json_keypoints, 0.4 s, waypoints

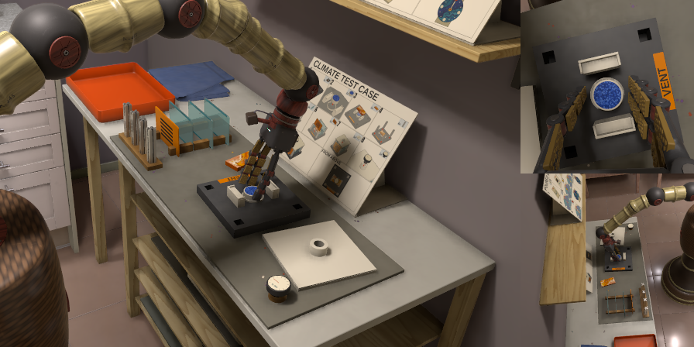R 702 195 67, -35 5 -94, 17 99 -1, 63. Camera 86 -856 836, 44 73 -52, 88 -48 7
{"arm": {"points": [743.9, 188.4, 179.8, 695.3, 153.6, 67.7, 709.2, 235.7, 67.1]}}

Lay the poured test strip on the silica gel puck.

{"arm": {"points": [756.4, 227.2, 212.1, 717.4, 185.4, 97.6, 725.3, 274.3, 97.2]}}
